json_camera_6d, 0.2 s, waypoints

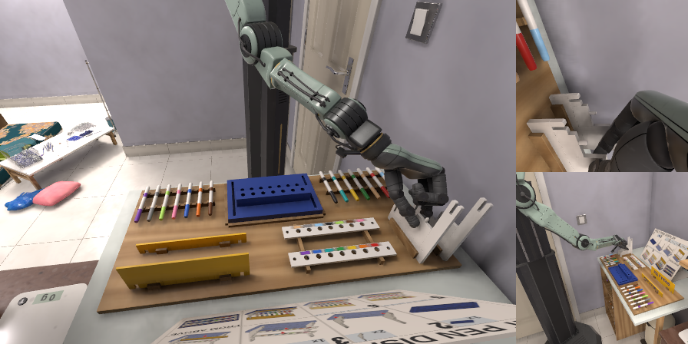R 340 98 510, 13 99 -12, 99 -13 -3, 0, tips 20 46 149, 22 67 150, 8 52 86, -13 48 76. Base. Camera 489, -1 -79 -62
{"arm": {"position": [0.340, 0.098, 0.510], "rotation": [0.041, 0.111, 0.993, 0.991, -0.129, -0.027], "gripper": 0.000, "thumb": [0.020, 0.046, 0.149], "index": [0.022, 0.067, 0.150], "middle": [0.008, 0.052, 0.086], "ring": [-0.013, 0.048, 0.076]}, "base": [0.000, 0.000, 0.000]}

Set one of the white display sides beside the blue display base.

{"arm": {"position": [0.337, 0.078, 0.495], "rotation": [0.042, 0.112, 0.993, 0.991, -0.130, -0.027], "gripper": 0.000, "thumb": [0.020, 0.051, 0.147], "index": [0.023, 0.062, 0.149], "middle": [0.008, 0.052, 0.082], "ring": [-0.013, 0.048, 0.073]}, "base": [0.000, 0.000, 0.000]}
